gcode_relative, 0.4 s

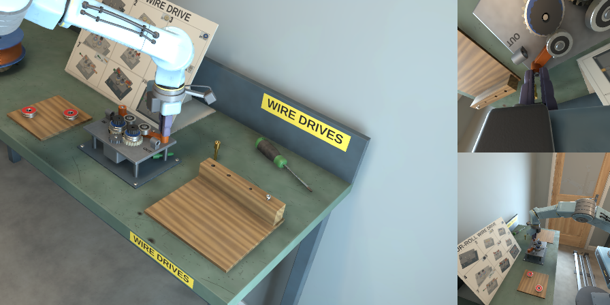R 676 -7 88, -1 0 -100, 41 91 0, 9. Base. Camera -1 -619 707, 68 44 -59, 62 -77 14

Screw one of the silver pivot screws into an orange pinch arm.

G91 G1 X0.1 Y-0.2 Z0.1 A0.0 B-0.1 C0.1 S24.4
